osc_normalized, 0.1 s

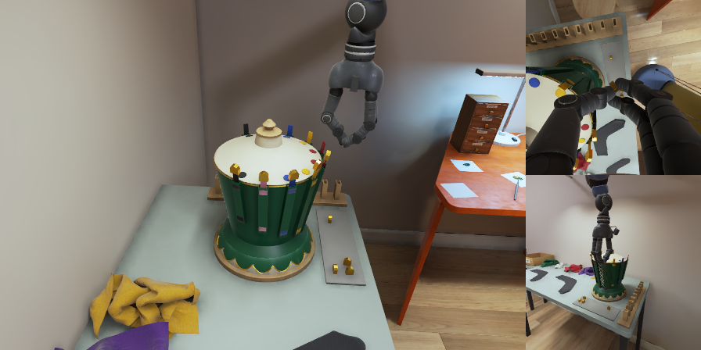R 657 -98 281, -2 -1 -100, -93 -38 2, 0, tips 0 -7 174, 15 11 178, -15 0 173. Base. Camera 371 604 619, 51 -69 -52, -79 -61 3

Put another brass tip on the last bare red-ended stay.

[0.034, 0.096, 0.096, -0.004, 0.006, -0.080, 0.99, 0.000, 0.000, 0.000, 0.000, 0.000, 0.000, 0.000, 0.000, 0.000, 0.000, 0.000, 0.000]
